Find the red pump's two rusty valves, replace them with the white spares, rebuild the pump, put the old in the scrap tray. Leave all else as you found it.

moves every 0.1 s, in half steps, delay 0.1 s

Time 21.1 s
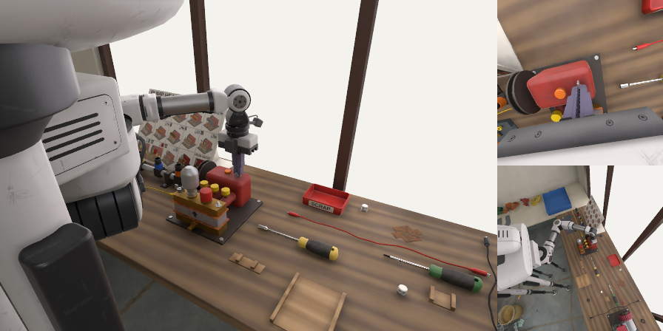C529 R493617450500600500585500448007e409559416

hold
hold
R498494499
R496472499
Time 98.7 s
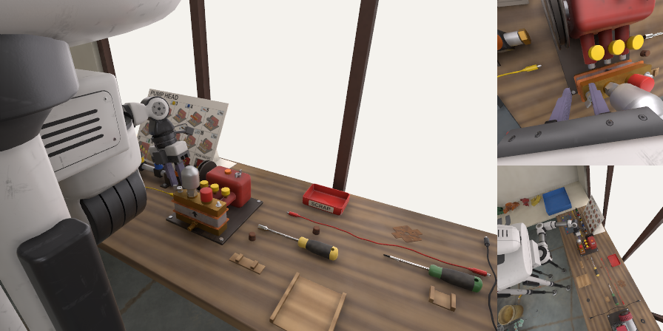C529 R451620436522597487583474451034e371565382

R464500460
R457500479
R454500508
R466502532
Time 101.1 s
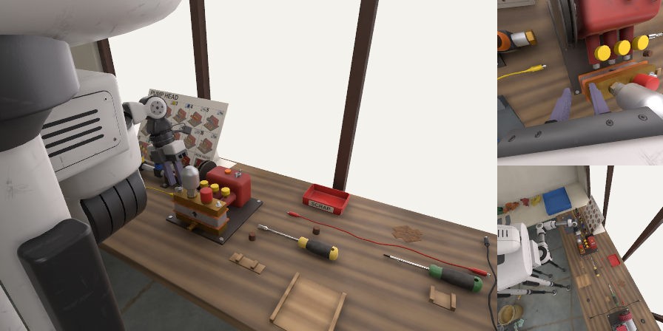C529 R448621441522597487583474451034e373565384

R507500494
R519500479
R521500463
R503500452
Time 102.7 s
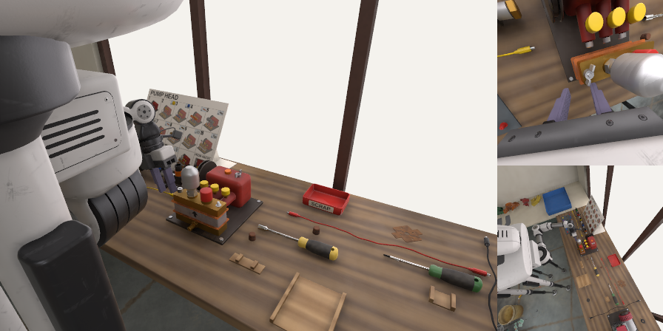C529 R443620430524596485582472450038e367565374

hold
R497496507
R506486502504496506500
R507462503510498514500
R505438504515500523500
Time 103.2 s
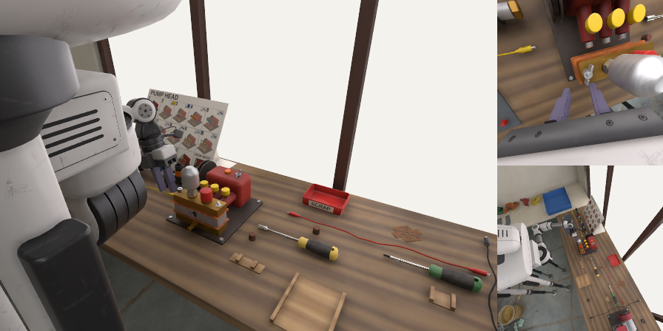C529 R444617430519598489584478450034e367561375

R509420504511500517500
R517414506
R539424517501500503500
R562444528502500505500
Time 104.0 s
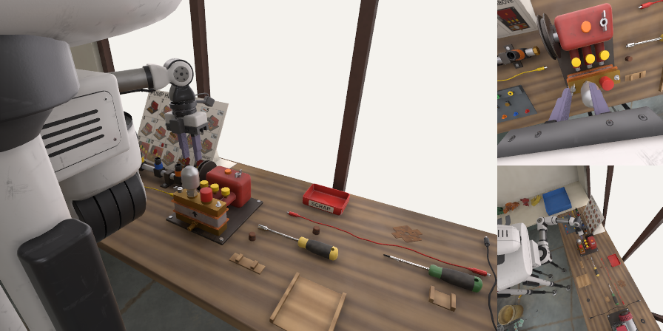C529 R466599440506600496585493448034e385545397

R591530541505500504500
R589530541505500504500
R588530540504500506500
R584530538
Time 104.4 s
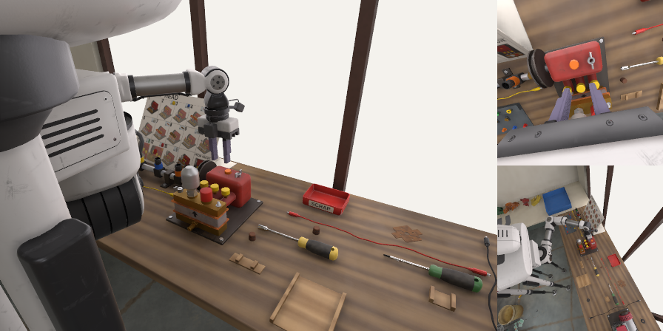C529 R485605448502600498586498448034e402546411

R564532529503500503500
R539534517
R516522508
R505510504
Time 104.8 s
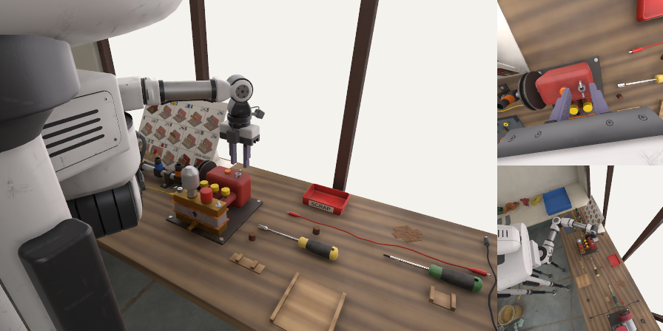C529 R495611452500600499586500448034e412548416

hold
hold
hold
R492508488500500500482
R487516478
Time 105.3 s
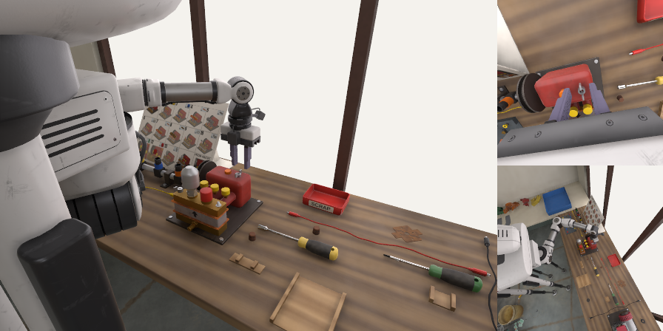C529 R495612453500600500586500448034e412549417

R488522481
R495522492
hold
hold
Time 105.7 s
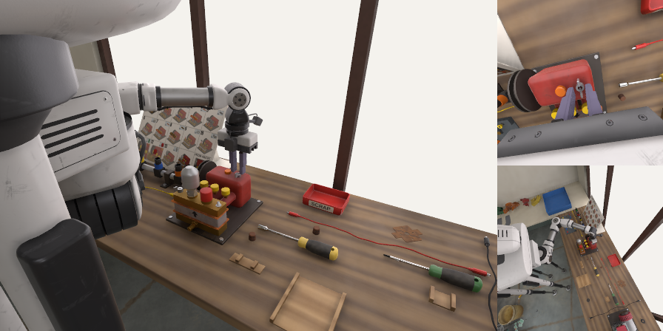C529 R493616449500600500586500448016e409550416

R500500500
hold
hold
hold
R500500500500500500484
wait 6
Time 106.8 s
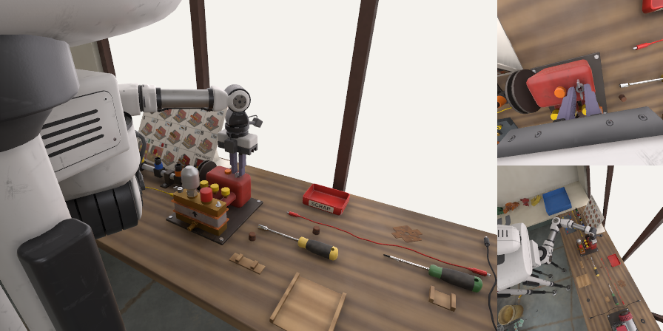C529 R493616449500600500586500448016e409550416

hold
hold
hold
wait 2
R495484485
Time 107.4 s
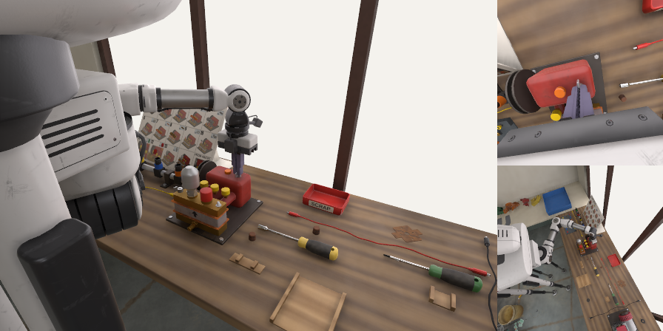C529 R493616449500600500586500448003e409550416

R488472465
R478476440
R472490421
R470494411
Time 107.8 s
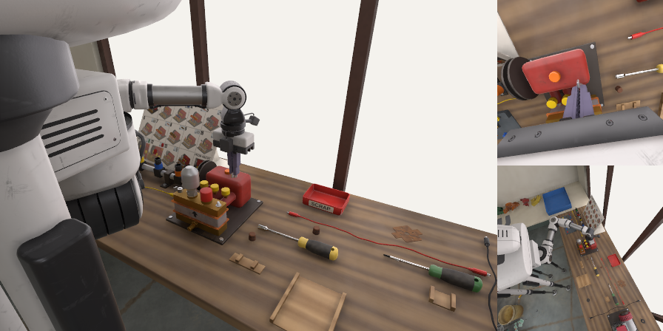C529 R489612438500600500586500448003e403547411

R468496409
R468496409
R470498416
R479508438
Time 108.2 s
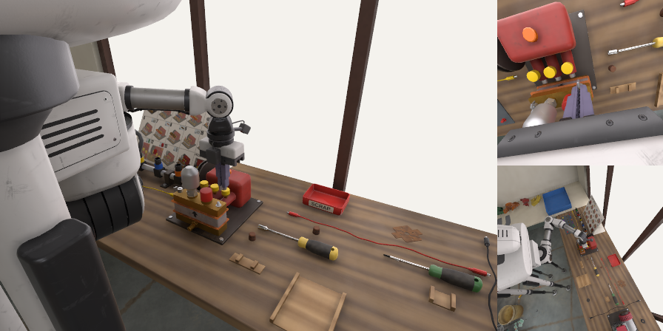C529 R483611421500600500586500448003e395546406

R486518463
R494518483
R498510495500498500500
R500504500
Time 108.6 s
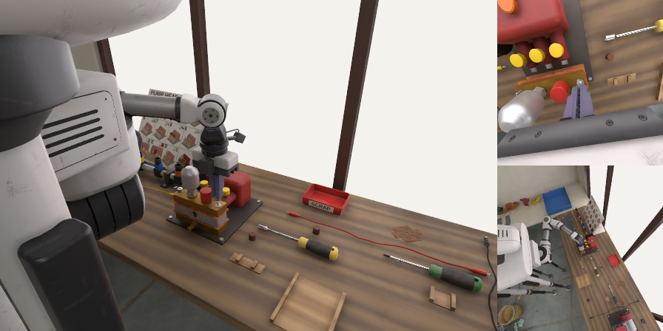C529 R480614414500600500586500448003e391546403

hold
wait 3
R502502501
R502504501
R500506500
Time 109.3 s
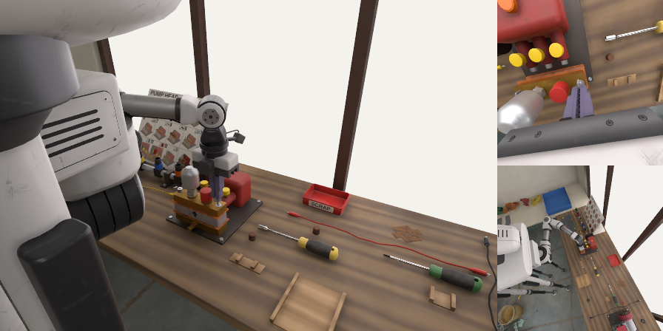C529 R480614414500600500586500449003e391546403

R500508500
R500510500
R500510500
R500510500
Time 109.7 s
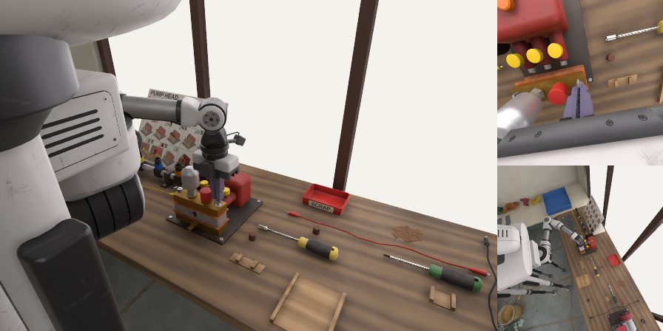C529 R481616414500600500586500449003e391548403

hold
hold
R500504500500500500510
hold
hold
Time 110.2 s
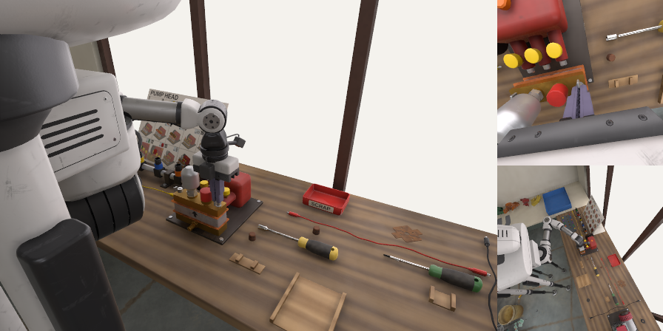C529 R481617414500600500586500449003e391548404

hold
R501500503
R508496514
R516496525502502501500
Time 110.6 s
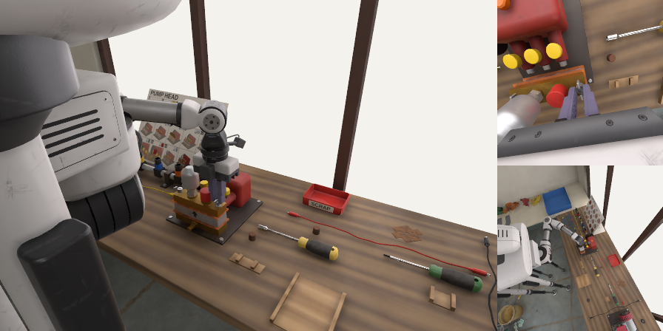C529 R481617415500600500586500449013e392548404

R520498531
R520500531
R514500520
hold
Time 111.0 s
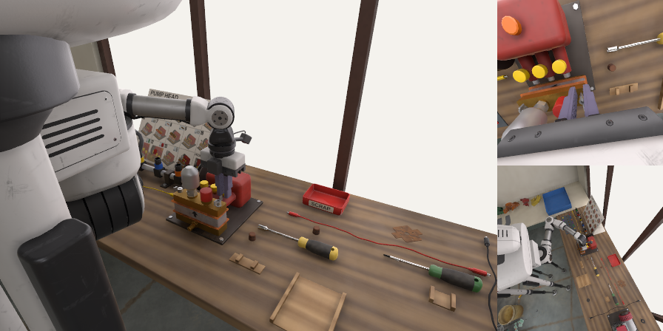C529 R485617421500600500586500448013e396548407

hold
hold
R500500500500500500521
hold
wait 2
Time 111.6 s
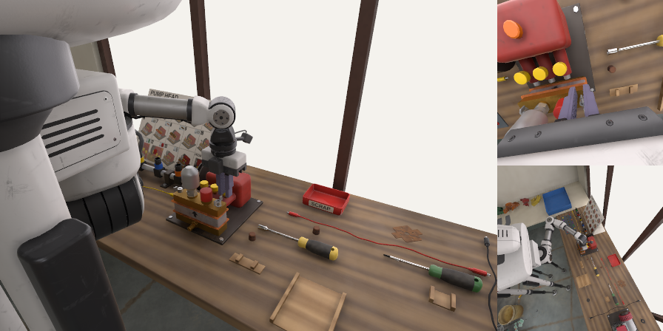C529 R485617421500600500586500448021e396548407

hold
hold
R502502494
R508504484
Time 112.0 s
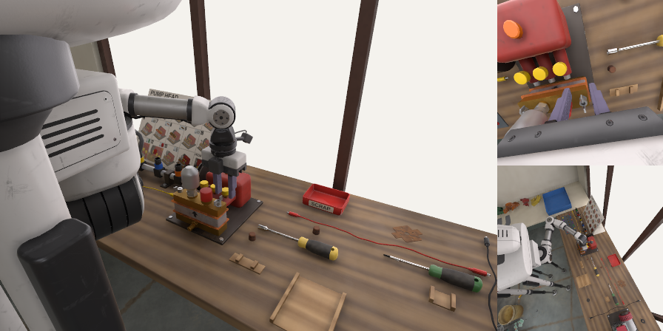C529 R485617421500600500586500448034e396548408

R510508480
R506510483
R512508481
R527502474
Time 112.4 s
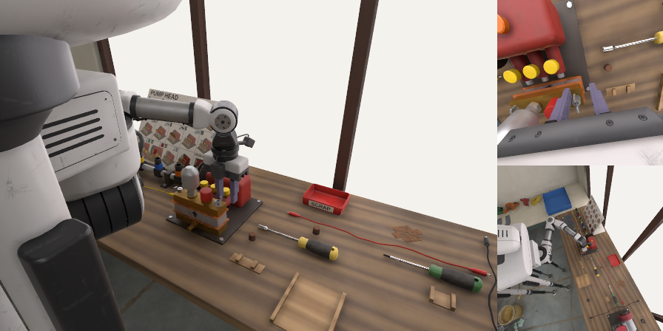C529 R487619417500600501586500448035e398548409

R525500462
R507500453
R480498456
R462498464
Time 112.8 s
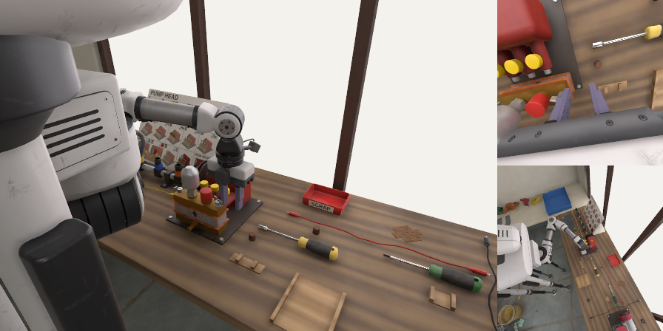C529 R489619410500600501585500448034e400548410

R457500484
R457500511
R472500534
R495500547
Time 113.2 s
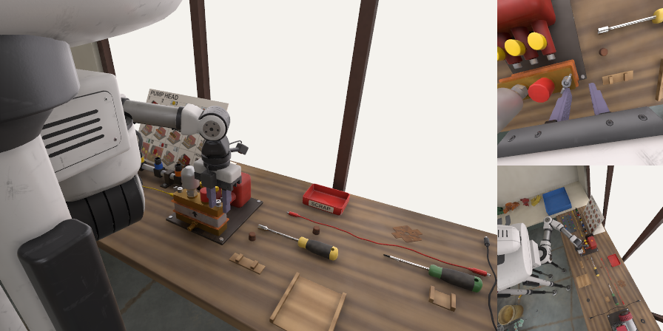C529 R481619409500600500585500448034e391548403

R521502546
R537502538
R543500516
R544498487
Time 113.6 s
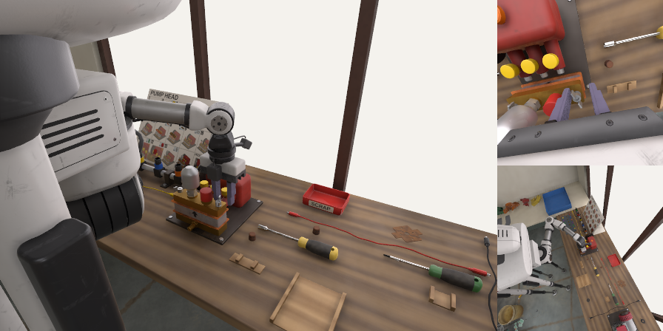C529 R487619416500600500586500448035e398548408

R528498466
R505500453
R479500454
R462498464
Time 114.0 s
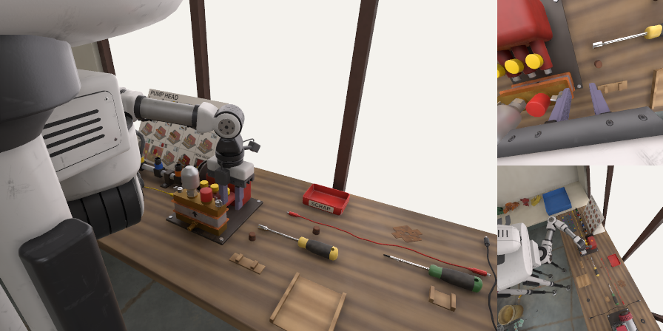C529 R488619409500600501585501448034e399547409

R456498485
R458500514
R474502535e479508483
R497502548e503508503
